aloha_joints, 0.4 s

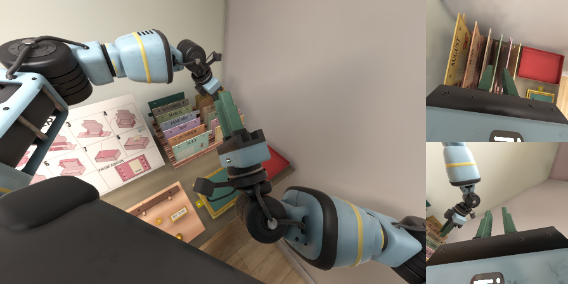R joints 92 16 -86 126 -57 -62 6, 429 101 369, 61 55 57, -40 -41 82, 22. L joints 133 36 -107 75 -80 55 3, 701 211 203, 42 -26 -87, -56 -82 -3, 22. Torso joints 375. Base. Head 22 47. Camera 200 30 516, 63 25 -73, 37 -93 0
[2.322, 0.633, -1.860, 1.315, -1.404, 0.961, 0.056, 0.20, 1.611, 0.271, -1.498, 2.197, -0.987, -1.084, 0.106, 0.20, 0.375, 0.000, 0.000, 0.000, 0.382, 0.820]

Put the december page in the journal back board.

[2.315, 0.634, -1.863, 1.316, -1.410, 0.952, 0.054, 0.20, 1.423, 0.364, -1.657, 2.210, -1.290, -1.209, 0.114, 0.20, 0.374, 0.000, 0.000, 0.000, 0.380, 0.820]
